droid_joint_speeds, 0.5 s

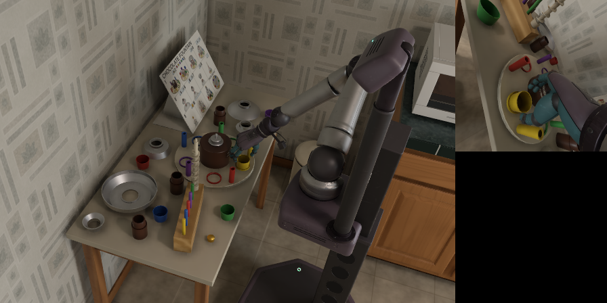R joints 88 57 52 122 -11 10 -97, 408 -164 68, 20 -16 -97, 65 76 1, 61, tips 14 9 124, 24 85 126, 6 85 126, -10 40 66, -22 39 59. Torso joints 679. Base. Camera -116 1192 1398, 30 -68 -67, -89 -46 7

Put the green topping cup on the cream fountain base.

[-0.07, -0.34, 0.27, 0.25, 0.19, 0.17, 0.18, 0.33, 0.002, -0.002, 0.000, 0.000, 0.003, 0.000, 0.000, 0.003, 0.000, 0.000, 0.000, 0.000, 0.000, 0.000, 0.000, 0.000, 0.000, 0.000, 0.000]
